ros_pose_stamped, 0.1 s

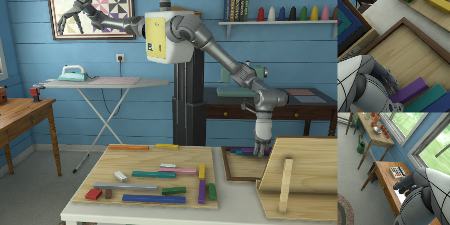R 495 -329 548, 0 0 -100, 100 0 0, 104, tips 9 -10 133, 25 112 135, 7 113 135, -11 113 131. L 10 678 50, -24 -28 -93, -61 -70 37, 19, tips 16 -33 134, 26 -67 135, 6 -68 135, -11 -44 66. Base. Camera 948 1423 604, -51 -80 -31, -84 54 -2
right_pose: {position: {x: 0.4952, y: -0.3294, z: 0.5477}, orientation: {x: 0.708, y: 0.707, z: -0.001, w: 0.002}}
right_gripper: {position: 0.1037}
right_thumb: {thumb_x: 0.0088, thumb_y: -0.0100, thumb_z: 0.1331}
right_index: {index_x: 0.0249, index_y: 0.1122, index_z: 0.1349}
right_middle: {middle_x: 0.0065, middle_y: 0.1127, middle_z: 0.1353}
right_ring: {ring_x: -0.0114, ring_y: 0.1131, ring_z: 0.1313}
left_pose: {position: {x: 0.0102, y: 0.6778, z: 0.0503}, orientation: {x: 0.920, y: -0.344, z: -0.062, w: 0.177}}
left_gripper: {position: 0.0188}
left_thumb: {thumb_x: 0.0156, thumb_y: -0.0325, thumb_z: 0.1343}
left_index: {index_x: 0.0260, index_y: -0.0672, index_z: 0.1354}
left_middle: {middle_x: 0.0064, middle_y: -0.0678, middle_z: 0.1350}
left_ring: {ring_x: -0.0110, ring_y: -0.0436, ring_z: 0.0662}
base: {forward: 0.0000, left: 0.0000, turn_left: 0.000}

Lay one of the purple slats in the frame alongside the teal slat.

right_pose: {position: {x: 0.4953, y: -0.3296, z: 0.5477}, orientation: {x: 0.708, y: 0.707, z: -0.001, w: 0.001}}
left_pose: {position: {x: 0.0092, y: 0.6791, z: 0.0484}, orientation: {x: 0.927, y: -0.325, z: -0.062, w: 0.179}}
left_gripper: {position: 0.0039}
left_thumb: {thumb_x: 0.0154, thumb_y: -0.0371, thumb_z: 0.1329}
left_index: {index_x: 0.0257, index_y: -0.0649, index_z: 0.1348}
left_middle: {middle_x: 0.0063, middle_y: -0.0664, middle_z: 0.1344}
left_ring: {ring_x: -0.0111, ring_y: -0.0436, ring_z: 0.0667}
base: {forward: -0.0001, left: 0.0002, turn_left: 0.000}
